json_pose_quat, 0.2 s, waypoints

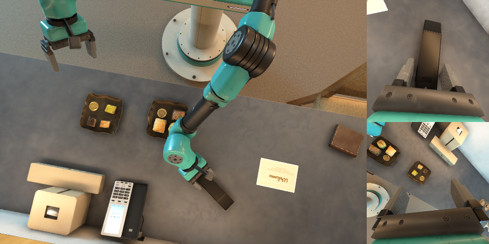R 570 -329 369, 60 5 -80, 62 -66 42, 94. L 847 95 30, 46 61 -64, 81 -59 1, 58. Camera 776 0 1058, -12 -2 -99, -17 99 0
{"right": {"position": [0.570, -0.329, 0.369], "rotation": [0.107, 0.860, 0.397, 0.301], "gripper": 0.094}, "left": {"position": [0.847, 0.095, 0.030], "rotation": [0.186, -0.808, -0.411, -0.379], "gripper": 0.058}}

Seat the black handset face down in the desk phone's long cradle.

{"left": {"rotation": [0.187, -0.807, -0.413, -0.379], "gripper": 0.034}}
